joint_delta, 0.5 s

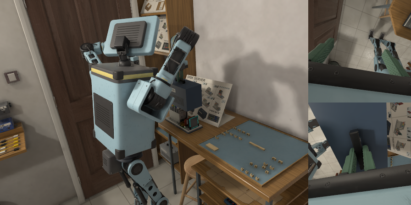R joints 148 6 -125 93 -39 69 158, 405 -10 331, 0 0 -100, 99 -11 0, 16. L joints 13 118 11 119 121 -88 31, 312 410 348, 0 0 -100, 0 -100 0, 110. Torso joints 508. Base. Camera -553 -1092 791, 52 76 -39, 80 -60 -12

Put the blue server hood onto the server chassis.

R448473455545454403537484 L500500500501500500501500 B500500500
